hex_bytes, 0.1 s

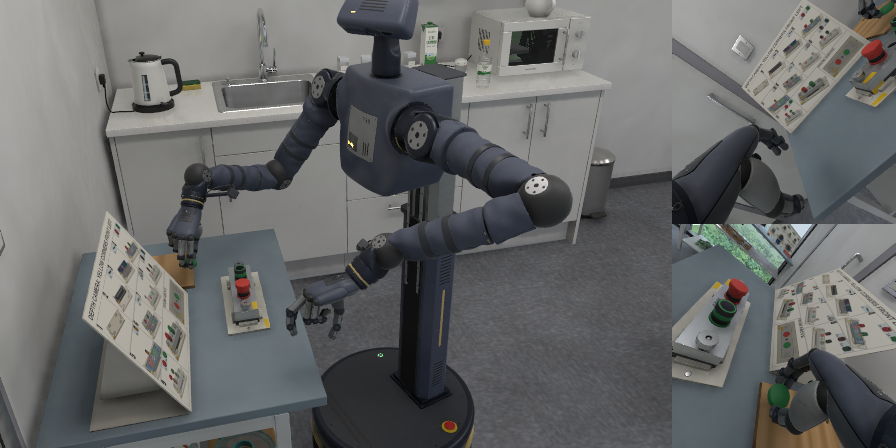R -399 831 1354, -12 99 -9, -11 -10 -99, 29, tips 15 23 125, 24 66 126, 7 67 125, -10 41 57, -21 41 52. L -62 775 983, -25 94 -25, 95 29 13, 66, tips 15 -6 125, 24 -87 125, 7 -87 125, -10 -40 66, -21 -39 59. Base. Camera 897, -1 48 88, 100 2 0

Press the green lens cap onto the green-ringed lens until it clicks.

8D587877E7B97DC7A9DB88008008008008008008008008008008008007F98127F1800800800800800800506800800800800800800800800800800800800800800800800800800
